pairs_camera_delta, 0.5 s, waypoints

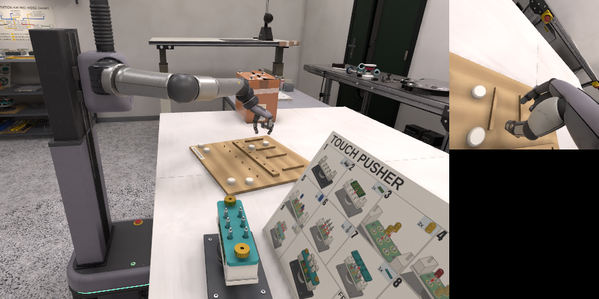R 152 -71 1148, -1 92 39, 98 8 -16, 22, tips 13 16 105, 13 63 105, 5 36 63, -8 34 56. Base. Camera 1220, 2 -92 -39

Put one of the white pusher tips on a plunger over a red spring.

position x=+26 y=+2 z=+70 rotation rx=+0.2 ry=-1.2 rz=-0.7 grip=+1 thumb thumb_x=+0 thumb_y=+0 thumb_z=+0 index index_x=+0 index_y=+0 index_z=+0 middle middle_x=+0 middle_y=+0 middle_z=+0 ring ring_x=+0 ring_y=+1 ring_z=+0 | base forward=+0 left=+0 turn_left=+0.0
